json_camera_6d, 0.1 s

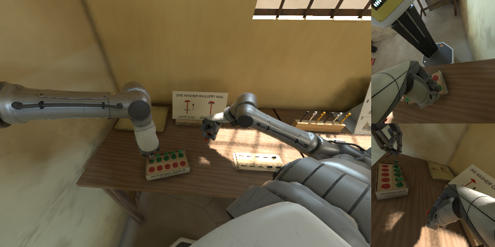R 106 68 666, -12 84 53, -82 -38 42, 0, tips 19 45 123, 19 57 123, 7 48 70, -11 45 61. L -153 104 545, -19 40 90, -41 -86 30, 2, tips 17 -40 133, 25 -57 136, 7 -59 135, -12 -47 60. Base. Head -34 43. Camera 1386, 0 -73 -68
{"right": {"position": [0.106, 0.068, 0.666], "rotation": [-0.554, 0.386, -0.738, -0.824, -0.377, 0.422], "gripper": 0.000, "thumb": [0.019, 0.045, 0.123], "index": [0.019, 0.057, 0.123], "middle": [0.007, 0.048, 0.070], "ring": [-0.011, 0.045, 0.061]}, "left": {"position": [-0.153, 0.104, 0.545], "rotation": [-0.893, 0.311, -0.325, -0.409, -0.862, 0.300], "gripper": 0.002, "thumb": [0.017, -0.040, 0.133], "index": [0.025, -0.057, 0.136], "middle": [0.007, -0.059, 0.135], "ring": [-0.012, -0.047, 0.060]}, "base": [0.000, 0.000, 0.000], "head": [-0.601, 0.750]}

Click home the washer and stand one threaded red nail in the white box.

{"right": {"position": [0.063, 0.085, 0.684], "rotation": [-0.613, 0.362, -0.702, -0.778, -0.432, 0.456], "gripper": 0.000, "thumb": [0.018, 0.051, 0.119], "index": [0.020, 0.054, 0.122], "middle": [0.007, 0.048, 0.070], "ring": [-0.011, 0.045, 0.061]}, "left": {"position": [-0.153, 0.103, 0.546], "rotation": [-0.892, 0.312, -0.327, -0.412, -0.859, 0.305], "gripper": 0.000, "thumb": [0.017, -0.061, 0.125], "index": [0.023, -0.043, 0.130], "middle": [0.006, -0.050, 0.130], "ring": [-0.012, -0.046, 0.060]}, "base": [0.000, 0.000, 0.000], "head": [-0.601, 0.750]}
